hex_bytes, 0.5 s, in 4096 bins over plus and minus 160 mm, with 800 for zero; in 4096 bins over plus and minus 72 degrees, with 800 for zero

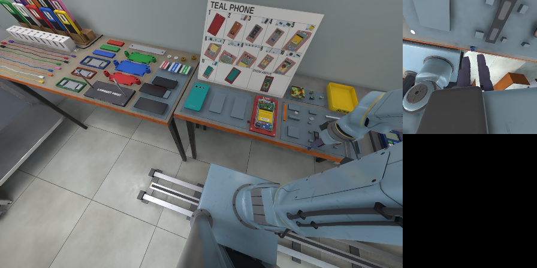R 411 445 187, 0 100 0, 99 0 11, 13. Base. Camera 1310, 0 89 46, 100 0 0

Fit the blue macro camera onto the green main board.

8108008AC7FE80E7FFD2A800800800
